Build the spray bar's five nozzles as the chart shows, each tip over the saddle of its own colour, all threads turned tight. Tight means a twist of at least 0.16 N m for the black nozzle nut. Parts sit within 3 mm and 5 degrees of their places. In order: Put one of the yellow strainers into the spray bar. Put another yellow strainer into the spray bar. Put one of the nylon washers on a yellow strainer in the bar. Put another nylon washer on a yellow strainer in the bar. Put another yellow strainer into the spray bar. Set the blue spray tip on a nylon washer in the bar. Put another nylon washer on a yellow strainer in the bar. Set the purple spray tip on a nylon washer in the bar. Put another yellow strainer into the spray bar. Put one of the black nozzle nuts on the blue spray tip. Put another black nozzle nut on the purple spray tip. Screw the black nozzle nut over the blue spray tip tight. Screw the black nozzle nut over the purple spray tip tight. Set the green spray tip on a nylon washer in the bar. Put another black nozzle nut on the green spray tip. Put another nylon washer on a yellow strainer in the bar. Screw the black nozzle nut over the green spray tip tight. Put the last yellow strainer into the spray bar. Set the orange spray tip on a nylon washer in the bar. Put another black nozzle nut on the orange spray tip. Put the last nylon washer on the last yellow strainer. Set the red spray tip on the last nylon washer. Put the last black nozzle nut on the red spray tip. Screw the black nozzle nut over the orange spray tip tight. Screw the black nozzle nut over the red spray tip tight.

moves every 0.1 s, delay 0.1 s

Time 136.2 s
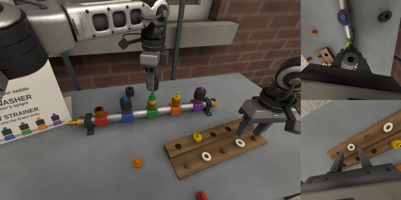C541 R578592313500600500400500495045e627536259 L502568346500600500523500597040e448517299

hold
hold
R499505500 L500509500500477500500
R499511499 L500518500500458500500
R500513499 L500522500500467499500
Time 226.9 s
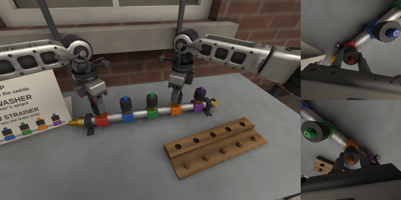C541 R526588351500600500553500585040e582535305 L453588336500600500568500427040e401531287

R501500499500559500500 L500500500500560500500
R500500499500559500500 L500500500500559500500e499498499
R500500499500559500500 L500500500500559500500
R500500499500559501500 L500500500500559500500
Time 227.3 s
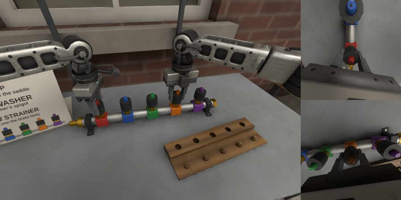C541 R526588352500600500599500513040e582535305 L453588336500600500487500401040e401531286

R500500499500559501500 L500500500500559500500
R500500499500560500500 L500500500500559500500
R500500499500560500500 L500500500500560500500
R500500498500561501500e502498500 L500500499500561500500
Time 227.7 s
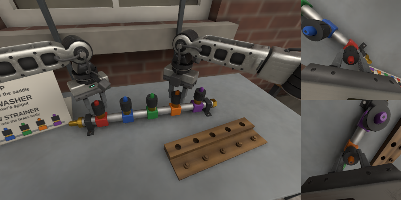C541 R526588352500600500574500433041e582535305 L453588336500600500416500445041e400532286

R500500499500561500504 L500500499500561500500
R500500499500547501500 L500500499500548500500e499498499
R500500499500524501500 L500500499500524500505
R499500499500508500500 L500500500500508500500
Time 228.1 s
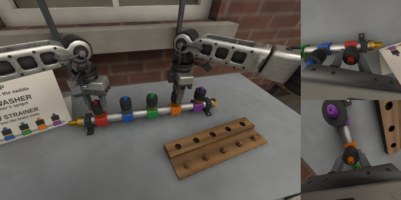C541 R526587351500600500511500401040e582534305 L453587336500600500401500515041e400532286

hold
L500500500500501500504
R500500499500501500504
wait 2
L500500500500507500500
